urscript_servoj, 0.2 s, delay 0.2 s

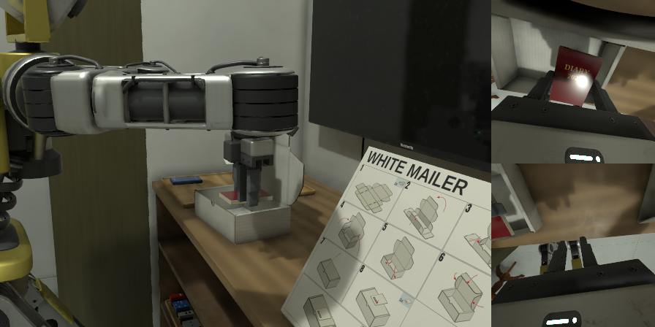R joints 93 49 -93 117 91 -88 69, 387 -177 136, 0 0 -100, -3 -100 0, 26. L joints 89 7 -96 74 91 -84 64, 478 -14 91, -1 0 -100, -5 -100 0, 70. Torso joints 350. Base. Camera -70 -965 414, 49 85 -22, 87 -50 1
servoj([1.6193, 0.8594, -1.6221, 2.0384, 1.5944, -1.5444, 1.2065]) # right
rq_move(194) # right
servoj([1.5456, 0.1254, -1.6832, 1.2840, 1.5891, -1.4598, 1.1121]) # left
rq_move(94) # left
set_torso([0.350])
set_base([0.000, 0.000, 0.0000])

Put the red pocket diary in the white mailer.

servoj([1.6171, 0.8602, -1.6232, 2.0390, 1.5923, -1.5418, 1.2063]) # right
servoj([1.4379, 0.0909, -1.7490, 1.2008, 1.5175, -1.3429, 1.0984]) # left
rq_move(129) # left
set_torso([0.351])
